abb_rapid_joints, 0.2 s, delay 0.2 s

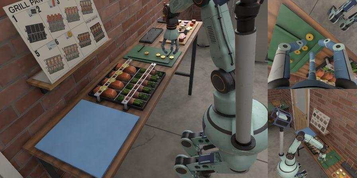R joints 48 10 105 11 57 -144, 299 -319 75, 1 1 -100, -1 100 1, 40, tips 0 -28 146, 24 14 147, -24 14 146. Torso joints 147. Base. Camera 47 810 692, 34 -71 -62, -93 -36 -10
MoveAbsJ [47.8,10.3,105.3,10.9,57.2,-143.6], vmax, fine, tool0;
g_MoveTo 39.8;
Set_thumb [0.0,-27.8,146.3];
Set_index [24.1,14.0,146.7];
Set_middle [-24.3,13.8,146.5];
Set_torso [146.6];
Set_base [0.0,0.0,0.0];

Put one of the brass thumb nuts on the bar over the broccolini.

MoveAbsJ [48.8,12.1,104.2,10.2,56.7,-148.3], vmax, fine, tool0;
g_MoveTo 40.4;
Set_thumb [0.0,-28.2,147.1];
Set_index [24.3,14.1,146.6];
Set_middle [-24.8,14.0,146.8];
Set_base [0.0,0.1,0.0];
